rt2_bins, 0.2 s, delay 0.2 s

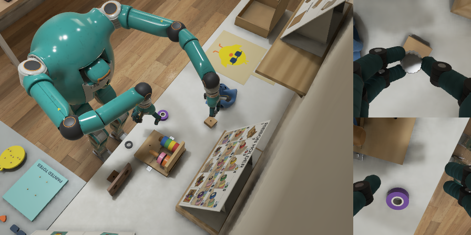R 462 -24 140, 0 -1 -100, -91 -41 0, 71, tips 0 -44 145, 12 44 147, -12 44 146. L 679 233 111, 19 8 -98, 33 -94 -1, 15, tips 0 18 145, 12 -15 145, -12 -14 145. Base. Camera 959 -486 1298, -30 42 -86, 80 61 2

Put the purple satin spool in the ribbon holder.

0 124 164 108 128 127 164 110 128 128 128 128 128 128 128 128 128 128 128 128 128 128 128 254 128 128 128 128 128 128 128 128 128 128 128 128
